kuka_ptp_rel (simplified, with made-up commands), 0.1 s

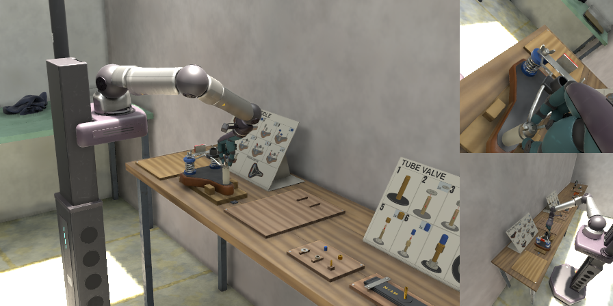R joints 69 84 61 90 -40 62 -101, 448 -117 140, 0 0 -100, -15 99 0, 10, tips 15 30 125, 15 66 126, 6 44 74, -10 40 66, -21 39 60. Torso joints 892. Base. Camera -671 -1841 867, 52 79 -32, 83 -55 -1

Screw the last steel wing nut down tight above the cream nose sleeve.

PTP_REL {A1 0.72, A2 -0.36, A3 -0.35, A4 1.15, A5 0.30, A6 -2.47, A7 2.32}
GRIP(3.0)
SET_thumb({thumb_x 0.0, thumb_y 6.4, thumb_z -1.1})
SET_index({index_x 0.5, index_y -6.5, index_z -1.0})
SET_middle({middle_x 0.0, middle_y -0.3, middle_z -2.4})
SET_ring({ring_x 0.1, ring_y -0.2, ring_z -1.3})
SET_little({little_x 0.3, little_y 0.0, little_z -2.1})
